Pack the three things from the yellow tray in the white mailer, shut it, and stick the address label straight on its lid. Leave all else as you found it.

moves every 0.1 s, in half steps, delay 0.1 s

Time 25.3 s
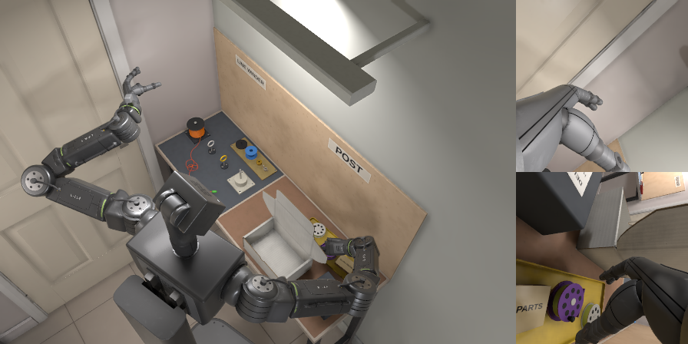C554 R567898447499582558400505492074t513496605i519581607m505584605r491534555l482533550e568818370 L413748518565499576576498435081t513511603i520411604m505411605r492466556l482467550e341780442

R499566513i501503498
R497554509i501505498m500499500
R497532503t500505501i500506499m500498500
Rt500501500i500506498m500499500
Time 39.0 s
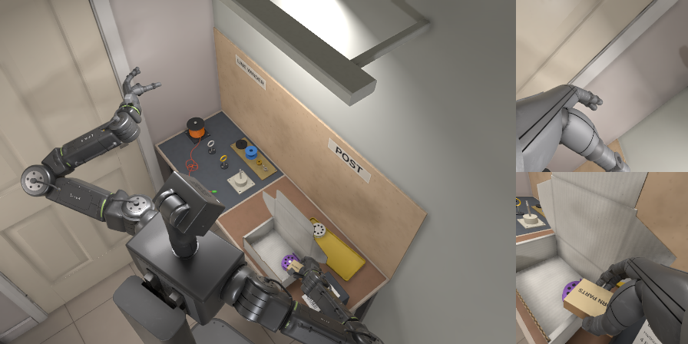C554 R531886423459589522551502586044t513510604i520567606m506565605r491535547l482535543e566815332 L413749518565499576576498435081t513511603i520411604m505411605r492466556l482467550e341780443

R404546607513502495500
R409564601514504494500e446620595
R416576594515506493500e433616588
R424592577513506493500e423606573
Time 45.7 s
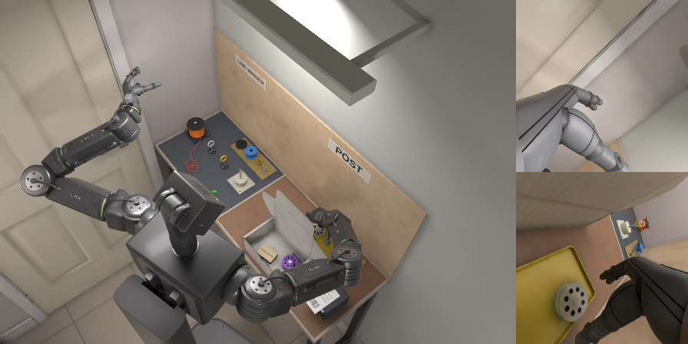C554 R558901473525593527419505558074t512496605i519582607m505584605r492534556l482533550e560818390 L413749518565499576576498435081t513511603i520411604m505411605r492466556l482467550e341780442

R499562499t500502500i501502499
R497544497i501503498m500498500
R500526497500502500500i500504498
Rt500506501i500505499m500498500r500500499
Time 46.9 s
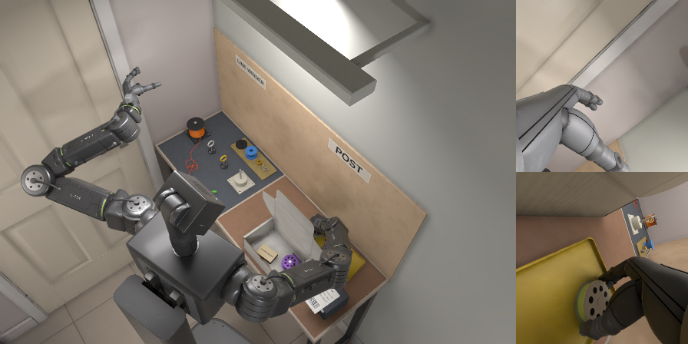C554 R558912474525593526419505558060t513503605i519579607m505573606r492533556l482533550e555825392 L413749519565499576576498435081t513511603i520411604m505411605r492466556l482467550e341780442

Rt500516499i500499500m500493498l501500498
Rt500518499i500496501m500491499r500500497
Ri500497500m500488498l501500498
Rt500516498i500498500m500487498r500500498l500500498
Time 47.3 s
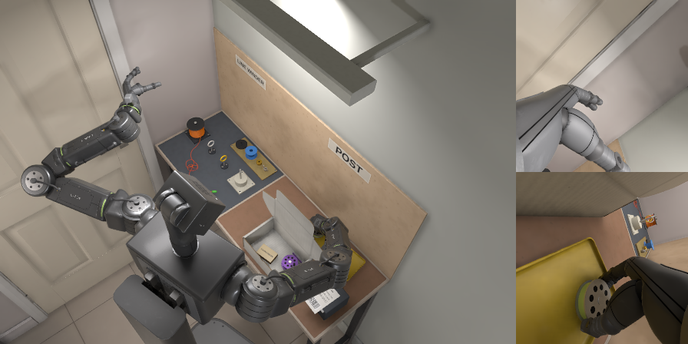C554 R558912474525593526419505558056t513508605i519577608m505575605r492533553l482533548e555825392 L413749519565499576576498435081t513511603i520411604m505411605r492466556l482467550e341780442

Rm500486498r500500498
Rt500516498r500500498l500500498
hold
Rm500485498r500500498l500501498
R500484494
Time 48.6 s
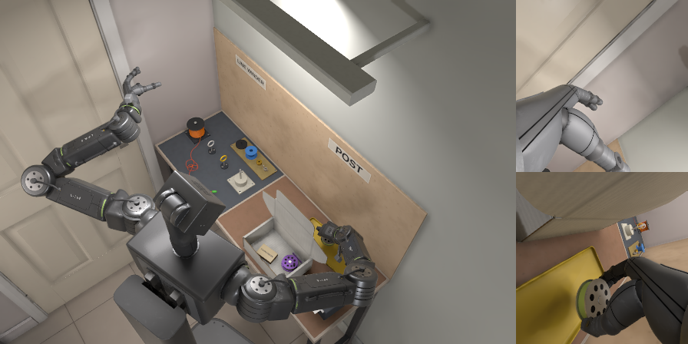C554 R567897455525593527419504558055t513508605i519577607m505574605r492535547l482535543e569812374 L413748518565499576576498435081t513511603i520411604m505411605r492466556l482467550e341780442

R540466350506506500500
R529468348507508498500t499516498m500486498r499501500
R515472345508508500500
R488476350511510500500
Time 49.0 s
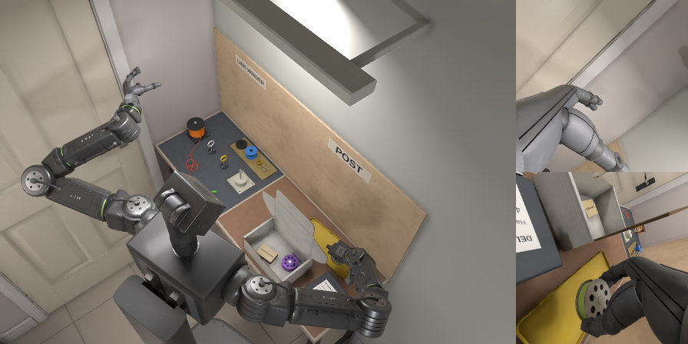C554 R574891432526592530421503561055t513508605i519576607m505574605r492535547l482535543e573806351 L413748518565499576576498435081t513511603i520411604m505411605r492466556l482467550e341780442

R454480360514512500500
R420484393518512501500
R387488439518512504500
R372490489517508505500
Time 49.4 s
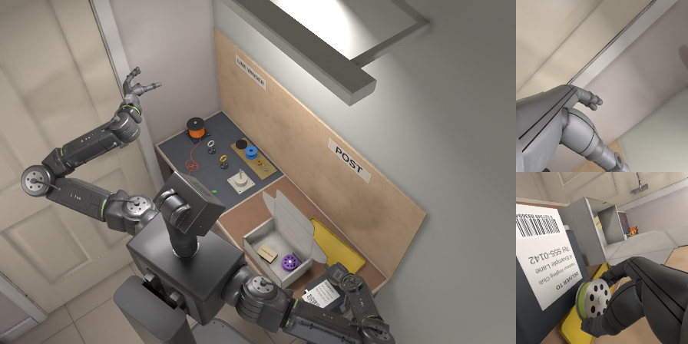C554 R564888411528589536425496566055t513508605i519576607m505574605r491536547l482535543e569800326 L413748518565499576576498435081t513511603i520411604m505411605r492466556l482467550e341780442

R373490531514504508500
R380488559510500510500
R389488579
R396492592500498506500e533488653
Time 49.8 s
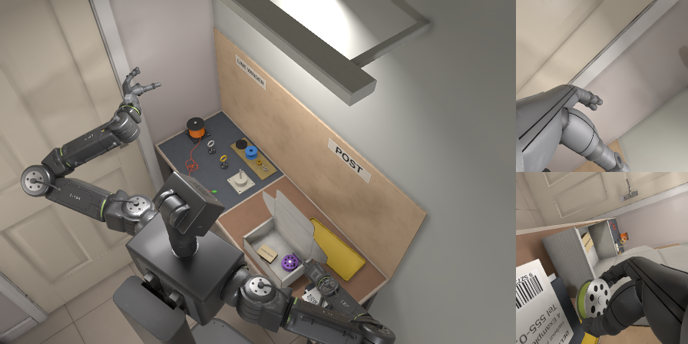C554 R547887417525587542427489567055t513508605i519576607m505574605r491536547l482535543e570800331 L413748518565499576576498435081t513511603i520411604m505411605r492466556l482467550e341780443

R401502601494496503500e521500664
R402512608489496500500e503518668
R404526613484496499500
R407542613483496498500
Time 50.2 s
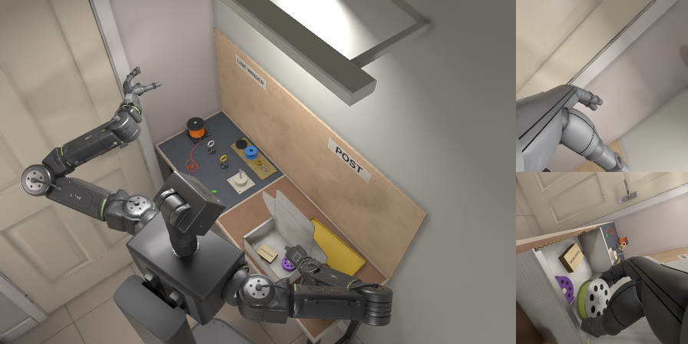C554 R532888433523589540426490566055t513508605i519576607m505574605r491536547l482535543e575799356 L413749518565499576576498435081t513511603i520411604m505411605r492466556l482467550e341780443

R412556612480498495500
R422570608479498493500
R440584595479498493500
R459590575483498495500
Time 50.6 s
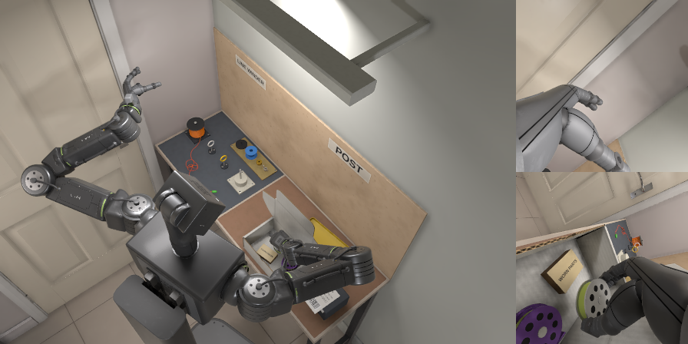C554 R518899452525593528425501566055t513508605i519576607m505574605r491536547l482535543e565804391 L413749519565499576576498435081t513511603i520411604m505411605r492466556l482467550e341779442

R481580549
R498564526t499511499m500490499
R506540508t500503500m500497500
Rt500499500i500501500m500501500
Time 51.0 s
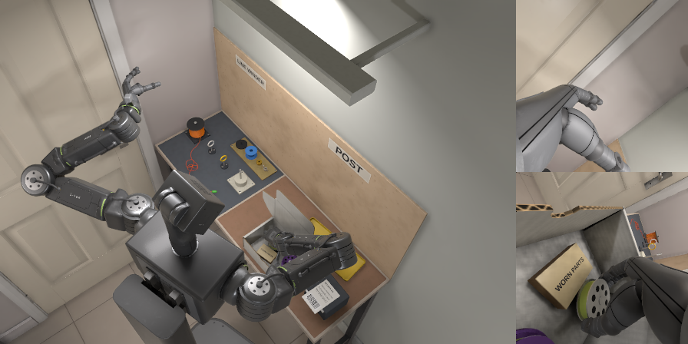C554 R516909458526593524424505565056t513507604i519576607m505575606r491536547l482535543e558810399 L413749519565499576576498435081t513511603i520411604m505411605r492466556l482467550e341779442

Rt500499500i500502500m500501500
R503504500t501498500i500502500m500502500
Rt501497500i500502500m500502500
R501498499t500497500m500503500
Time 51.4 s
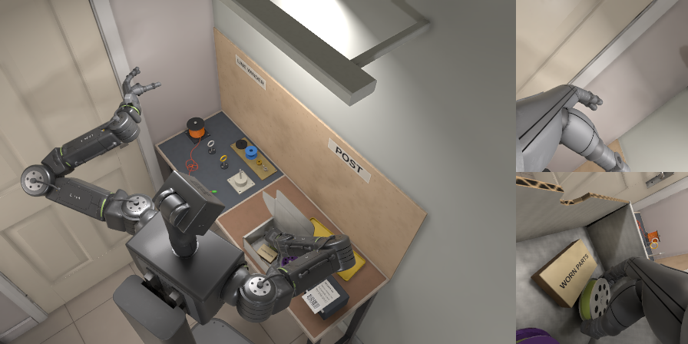C554 R516911459526593524424505565061t513505604i519579607m505577605r491536547l482535543e557813399 L413749519565499576576498435081t513511603i520411604m505411605r492466556l482467550e341780442

Rt500495500i500503499m500503500r500500501l500500501
Rt500494500i500505499r501497503l501498502
R501494496r500498505l500498504
R500492497r500499503l500499503
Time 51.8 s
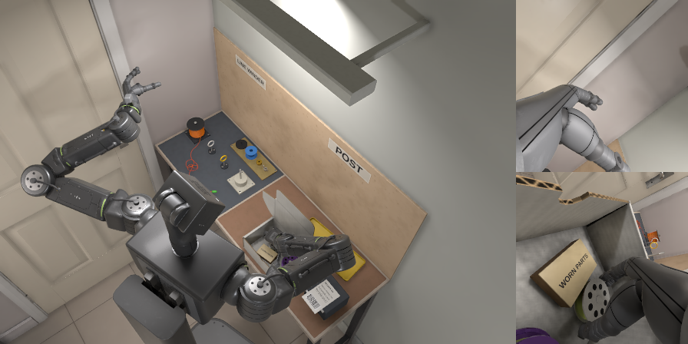C554 R516911459526593524424504565070t513499604i519582606m505580605r492533550l482533545e557812399 L413749518565499576576498435081t513511603i520411604m505411605r492466556l482467550e341779442

Ri501501499r500500502l500500502
Ri501500499r500499502l500501503
Ri501501499r500500502
Ri500499499r500500502l500500501
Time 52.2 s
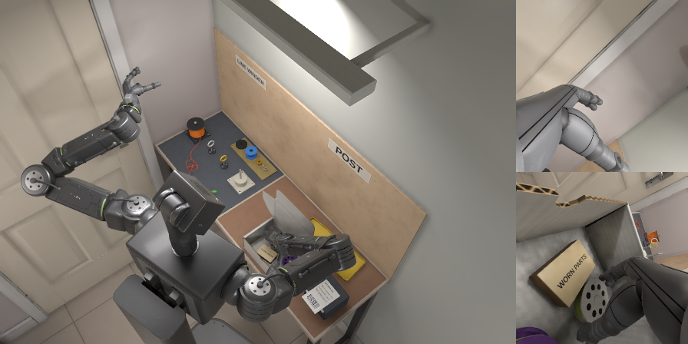C554 R516910459526593524424505565070t513498604i520580607m505580605r492533553l482534548e557812399 L413749519565499576576498435081t513511603i520411604m505411605r492466556l482467550e341779442

Ri500500499l501500501
Ri500501498r500500502
hold
R500492497l500499501 L504500496501502501500t500497501i500506501m500503500
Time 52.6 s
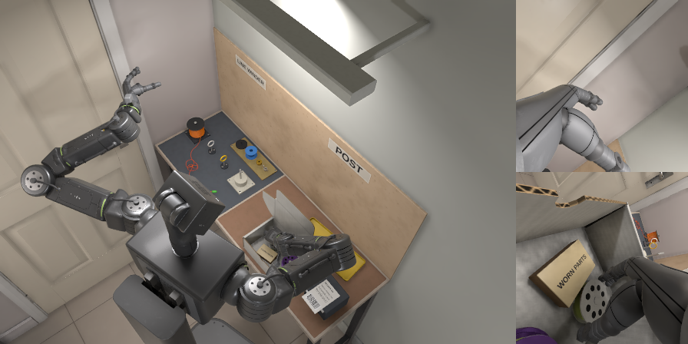C554 R516910459526593524424504565069t513498604i520578607m505580605r492533555l482534549e557812399 L413749519565499576576498435081t513511603i520411604m505411605r492466556l482467550e341779442

R498472496i500501499 L513504495506512511500t500491501i500512501m500509500
R500448489t500504500i500498500m500497500e514450505 L527510495513524524500t500488501i500514501m500512500
R505426472504492501500t500509500i500492500m500491500e532436484 L541518495519540538500t500488500i500512500m500512500
R517416453510482501500t500512500i500488500m500488500 L552526494527550547500t500489500i500511500m500512500
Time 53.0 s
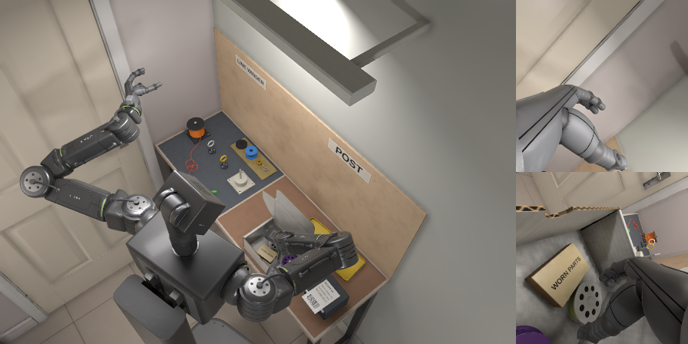C554 R516904458526593525424504565063t513502605i520577605m505577606r492533555l482533550e559806399 L417750518572502569569509428062t513499605i520426606m505422605r492466556l482467550e340780439

R536416427514470502500t500512500i500488500m500488500 L561532494532558553500t500488500i500511500m500512500
R556422407518462504500t500511500i500488500m500488500 L566538491535560556500t500486500i500510500m500512500
R570430392521460504500t500509500i500495500m500495500 L569544491540560554500i500505500m500507500
R576436388523460502500t499503500i500495500m500495500 L570550490542560554500t500497500i500504500m500505500
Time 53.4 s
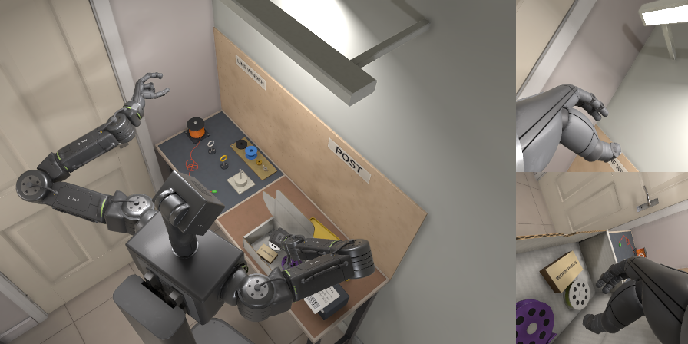C554 R521893448521591535415499553037t513514605i520564605m505563606r492533555l482533550e567799388 L425755518586513549542535416037t513486605i520437606m505435605r492466556l482467550e339780436

R581440386523462499500t500503500 L569558491545560551500t500497500m500504500
R582442388523464499500m500497499 L569564491548560548500t500493499i500506499m500505499r500500499l500500499
R584442389524464498500t501509498i500495499m500495498r500501498l500500498 L570570490551560545500t500498500i500501500m500502500r500499500l500499500
R587440395525464497500t500502500i500498500m500499500r500501500l501500500e480498315 L572576488553560543500i500499500l501500500
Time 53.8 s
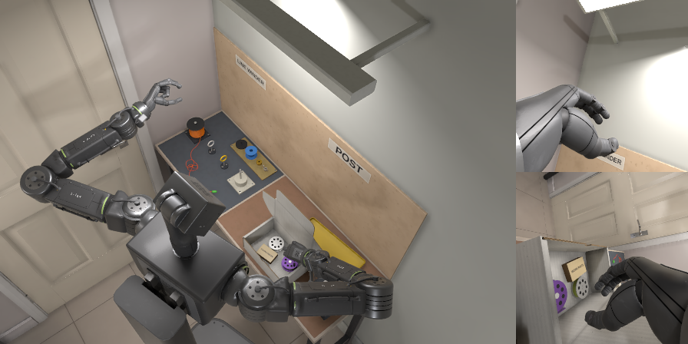C554 R535882430511585551406493532027t513519604i520560605m505559605r492533555l482533550e575795352 L438766516593530523498564423025t513479604i520442605m505441605r492466555l482467550e341782442

R594436404528462494500t499499500i500501500m500501501 L575584485556560540500
R603434418531460491500r500500501l500500501 L576590484559558537500m500499500
R606434447534456488500 L576596481560558532500
R603438476535454486500t500499500 L577600480564558528500r500501500
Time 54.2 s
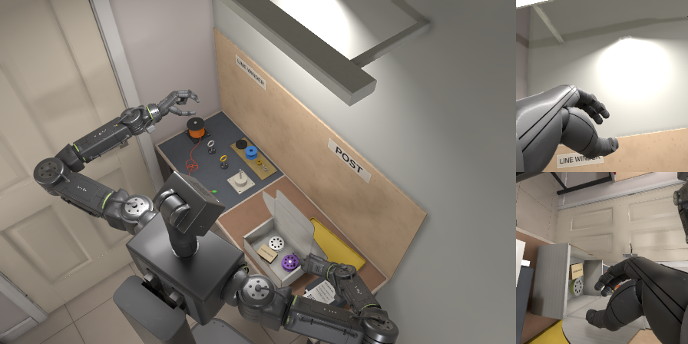C554 R549872417502576565401493511029t512519604i520560605m505560606r492534555l482533550e571794329 L450780513589545505463579452029t513481605i520440605m505440605r492466556l483467550e346788454

R583452499532460486500 L576606478566558524500
R558466511527468489500 L576610478567558520500
R533480512517480494500 L574614477568558515500
L574616474568558510500
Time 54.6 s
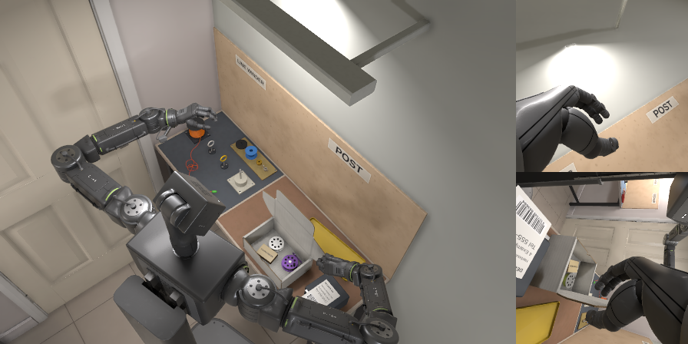C554 R560865418492565575400499491029t512518604i520561605m505560606r492534555l482533550e571794330 L462797510583555496445583496029t513481605i520440605m505440605r492467556l483467550e355788468

L574618471568558507500
R500498497 L573622470568558504500
L571624471568560501500
L570624473568560498500e612520571
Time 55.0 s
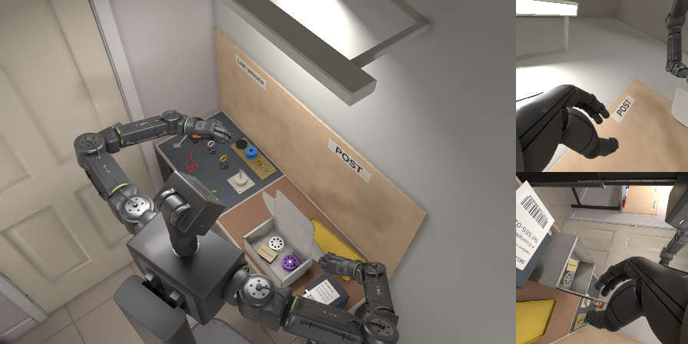C554 R561865419491564576401499489029t512518604i520561605m505560606r492534555l482533550e571794330 L472813506580559492447576538029t513481605i520440605m505440605r492467556l483467550e365789477

L570624473566560497500
L569622474566562494500
L567620473565562493500
L564616473563564491500
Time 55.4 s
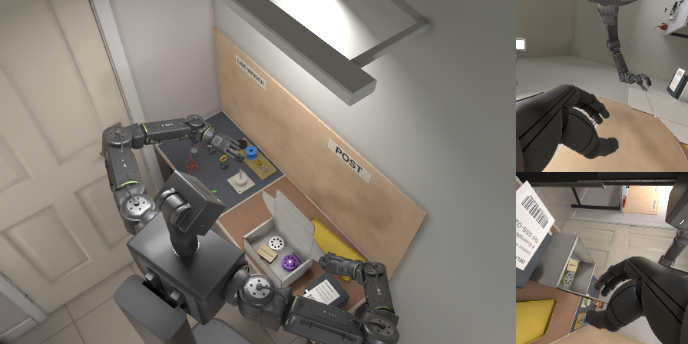C554 R561865419491564576401499489029t512518604i520561605m505560606r492534555l482533550e571794330 L483833503578561487468556576029t513481605i520440605m505440605r492467556l483467550e383793488

L562612473562564490500
L559608473562564490500
L557604475559564490500
L552594478556562490500
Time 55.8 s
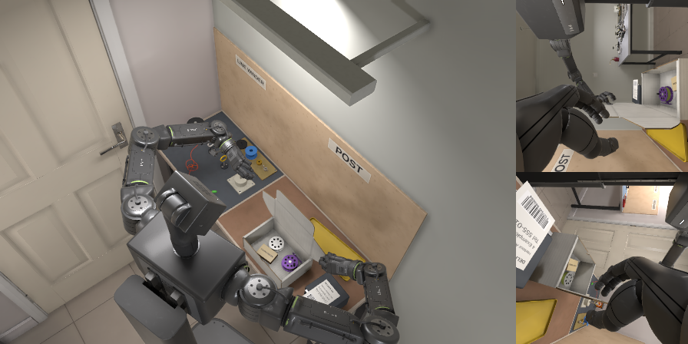C554 R561865419491564576401499489029t512518604i520561605m505560606r492534555l482533550e571794330 L494853498576562480506524597029t513481605i520440605m505440605r492467556l483467550e407801493

L543578481546554492500
L531558485537544493500
L518534490523528497500
hold
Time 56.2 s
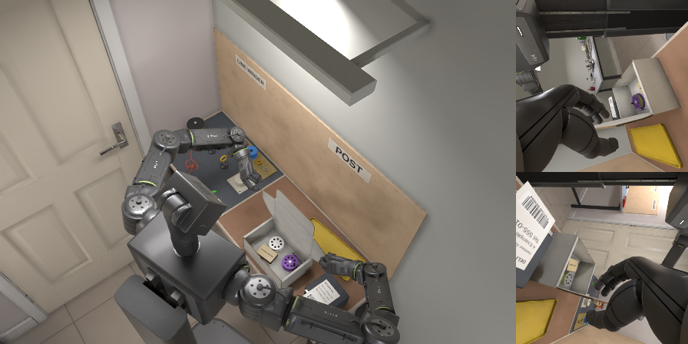C554 R561865419491564576401499489029t512518604i520561605m505560606r492534555l482533550e571794330 L500863496573564475530503595029t513481605i520440605m505440605r492467556l483467550e419803493

L500506497
hold
hold
hold
hold
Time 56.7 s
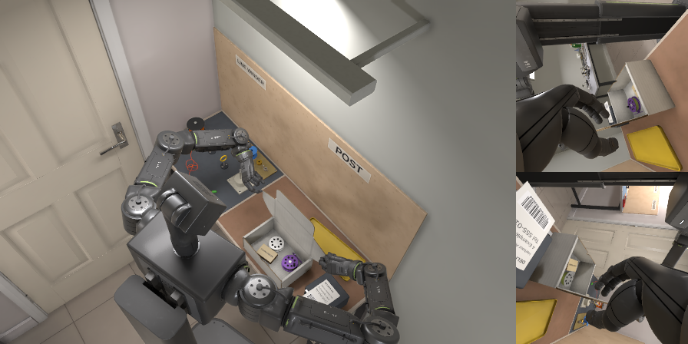C554 R561865419491564576401499489029t512518604i520561605m505560606r492534555l482533550e571794330 L501865495572565474534500594029t513481605i520440605m505440605r492467556l483467550e422804492

hold
L496496499
R494498500 L494496497
hold
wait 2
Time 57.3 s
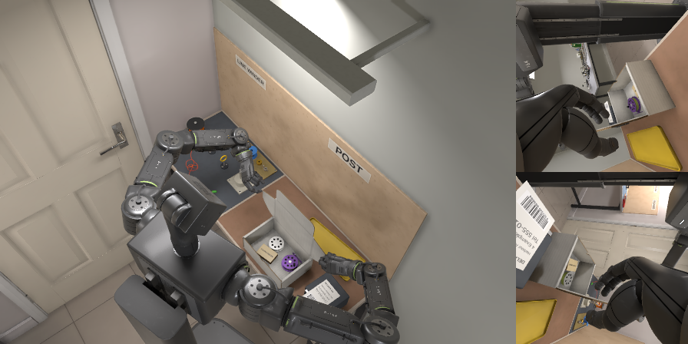C554 R560865419491564576401499489029t512518604i520561605m505560606r492534555l482533550e571794330 L500865495572565474534500594029t513481605i520440605m505440605r492467556l483467550e422804492

R497500500 L498500496
R492510506 L504510490
R486520514 L511520483e520506497
R479528522 L516528477
R477530525t500503500i500498500m500497500 L519530474t500497500i500503500m500503500
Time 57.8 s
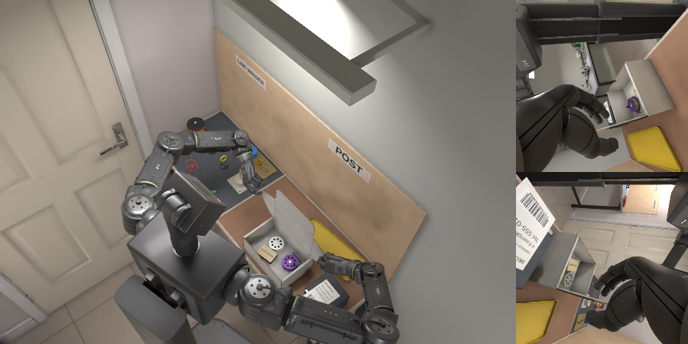C554 R559866420491564576401499489029t512518604i520561605m505560606r492534555l482533550e571795331 L502866494572564474534500594029t513481605i520440605m505440605r492467556l483467550e422804492

R477530525t500505500i500495500m500494500 L519530474t500494500i500505500m500505500
R478526520 L515526476i500506500m500505500
R485518513t500504500i500495500m500494500 L508518483t500495500i500506500m500505500
R489508506500502497500t500504500i500495500m500494500 L503510489t500496500i500506500m500505500
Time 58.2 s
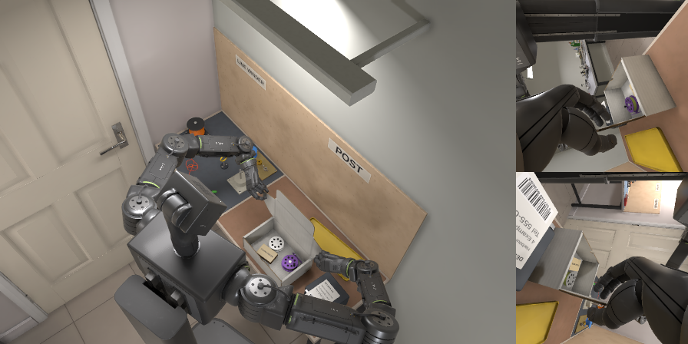C554 R556871424491564576401499489020t513523604i520556605m505554606r492534555l482533550e572797336 L505871490572565474534500594019t513476605i520445606m505444605r492467556l483467550e425806491

R489502500499510499500i500495500m500494500 L494504489500492500500t500496500i500506500m500505500
R483500495497518500500t500503500i500495500m500494499 L488500486501482501500t500495500i500506500m500505500
R476498488497530500500t500504500i500495500m500494499 L483498481502470504500t500495500i500506500m500505500
R469498487494540500500t500502500i500495500m500494500 L478498474502460504500t499500500i500506500m500505500
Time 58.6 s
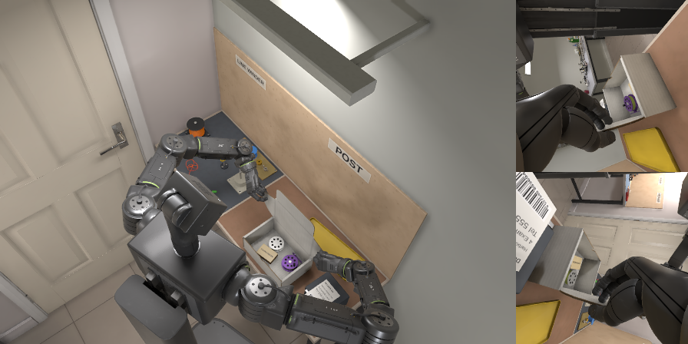C554 R555872424496565576400499495011t513526604i520550605m505548605r492534555l482533550e572797336 L505872489573565478529500596008t513472605i520452606m505450606r492467556l483467550e424807491

R463498487494544500500t500499500i500495500m500500499 L478498468502454504500t500495499i500503499m500503499
R460498490494548500500i500494500m500501499 L479498464500452506500t501485495i498505497m500506497r500499498l500500498
R457498493493548502500t501507498i500498499m500497498 L482496461500452506500t503476490i498508495m499509495r500500497
R456498494493548502500t501517495i498495497m499492497r500500498l501500498 L485496461502452507500t503476489i498508496m499511494l500500498
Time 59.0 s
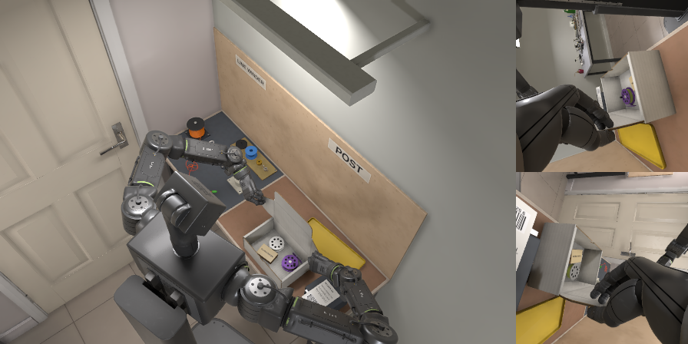C554 R550872422516568572402500522009t513523605i520543606m505546605r492534555l482533550e570796328 L501872484573568499502500600001t513468604i519458604m506451605r492466554l482467549e410803493

R455496498493548502500t502525491i498493495m499488495 L488496458502452507500t502479491i498509496m499512494r500500498l501500498
R453496503493548502500t502524490i498493496m499488494r500500497 L489498456499452507500r500500498l501500498
R455496507496548502500t503521492m499487493l501500498e508504524 L493498455499452504500r500500498
R456498508496548502500m499487493r500500498e508516530 L497500453499452504500m499509496r500500498l500500498
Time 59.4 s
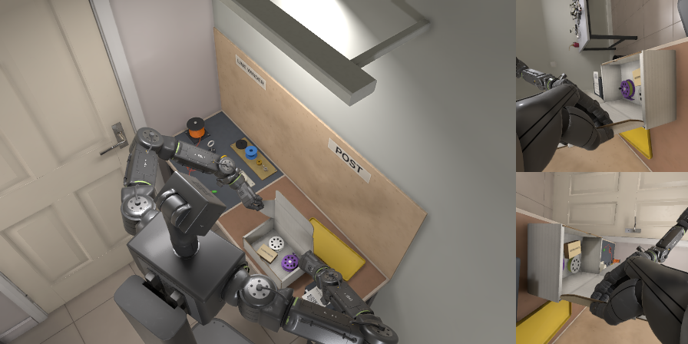C554 R543872422533570563411500546000t513530603i519540603m505544605r492534553l483533548e571795330 L500872478569571517476499597000t513467604i519458604m505454604r492467551l483467546e404799493

R458502510496550502500r500500498l500500498e506532534 L500500453499452501500
R458502512497550500500t502520492i499495498r500500498l500500498e510536551 L503502453499450501500m499507496r500500498l500500498
R458504515500550500500 L506504453499450499500
R457504519503548500500r500500498l500500498 L507506455500452497500
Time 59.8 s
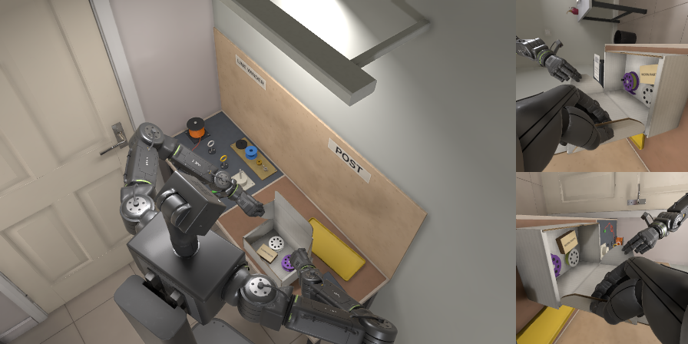C554 R538873424548572551426501568000t513531604i519541603m504543605r492534550l482533545e572800336 L500873472561572534452499588000t513467604i519457604m504455604r492467549l482467544e408794494

R455508521506548500500 L510508454500452494500t501480491i498510495r500499499l500499499
R457510522510546498500 L510512452500454492500e538536498
R462510519510540498500i498493497r500501499l500501499 L510512457500460492500e528552494
R468510516510532498500 L508510466500470492500e517556491
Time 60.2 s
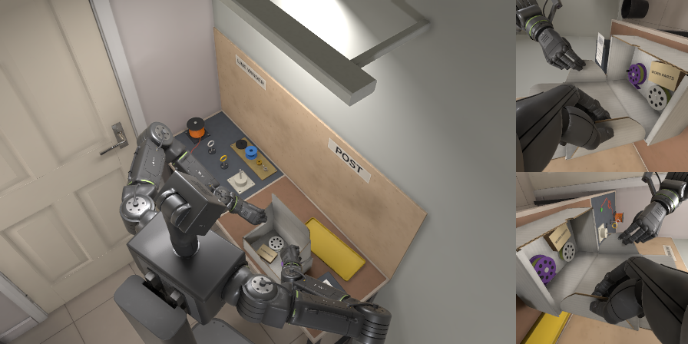C554 R532874427559570540445498583000t514531604i518541604m504542604r492534549l482533544e572810348 L502874466553570548432502573000t514467604i520457605m504456604r492466548l482466544e414797494

R479506510507520498500 L504506476500482494500t500481491i496512494m501505497r499499499l500499499e507542493
Rt501518492i499491495m500490494r499501499l500501499
L500502492501496499500
hold
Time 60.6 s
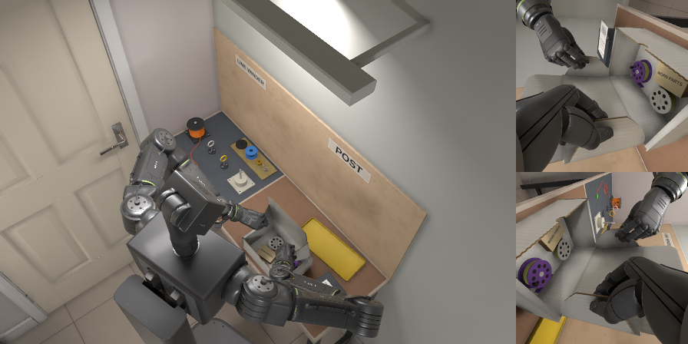C554 R529875428563569537452496588000t513531604i518542603m504541604r491535548l482534543e570815353 L502875463551569552426504567000t513466603i517456605m505456604r491465548l482465543e414802493

L501500496t500482492i500514493m499504498r500499499
hold
Rt500518493r500501499
hold
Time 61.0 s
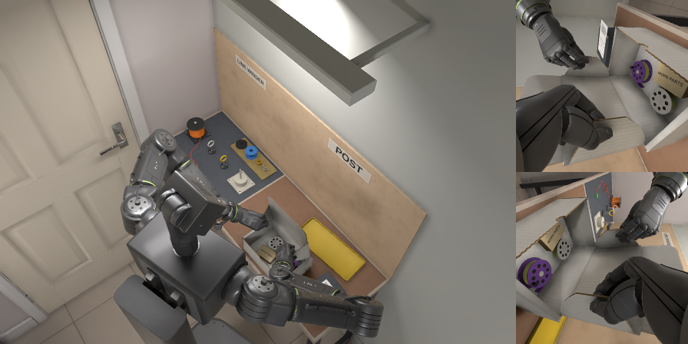C554 R529875428563568537452496588000t513531603i518541603m504542604r491535547l482535543e570815353 L502875463550568553425503567000t512466603i514456604m504456604r491464547l482465543e415802493

hold
R493508493506498494500 L491506495506500494500t500482492i502515493
R486516486510498490500 L484514490508498488500
R480524481515496484500e478546485 L477522484511498483500
R477530478517498483500e473556477 L476530482514498480500t499482492i498513494
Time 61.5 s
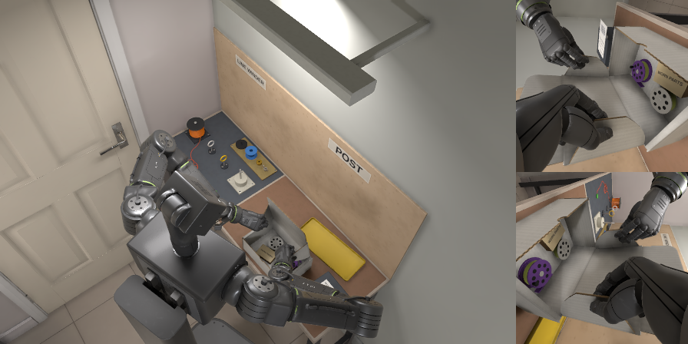C554 R528876427564566539452495587000t513531604i518541603m504541604r491536547l482535543e569818353 L501876462552565555425504566000t513466603i519456605m504456604r491464547l482465543e412807492

R478532476518496481500e470558468 L474534484515502478500
R482534475516496480500e469552465 L473534488516504480500e456562474
R487534473514492480500e472544462 L472536492518508481500e448558473
R489534473512490478500t499518492e477532469 L470534496518510484500e450548474
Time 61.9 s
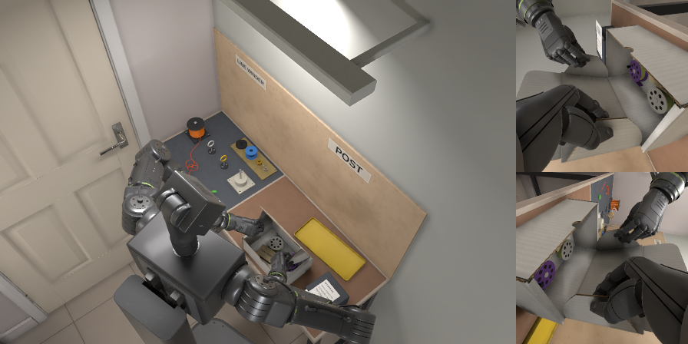C554 R526880425569556545450492586000t513531604i518541603m504541604r491536547l482535543e566825349 L498880461558556559426507567000t513466603i519456605m504456604r491464547l482465543e408814490

R492532476511488480500e481524474 L472534501518512487500
R494528478509490481500e484518479 L473530502517512488500
R497520483504492487500e490512485 L480522500513508493500
hold
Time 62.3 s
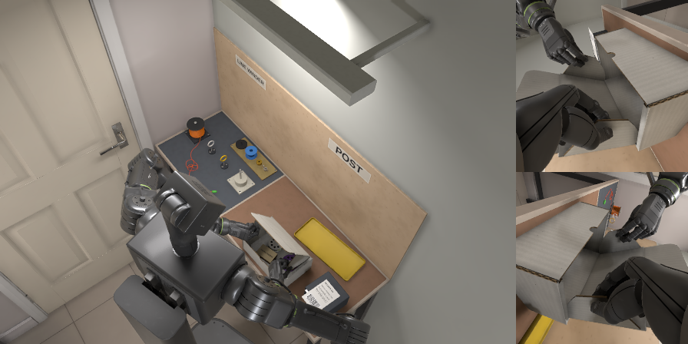C554 R525885422572545552444493583000t512531604i518541603m504542604r491536547l482535543e562829344 L495885461566545560430507571000t512466603i519456605m504455604r491464547l482465543e401820486

R498504496500498497500
L497502497
hold
hold
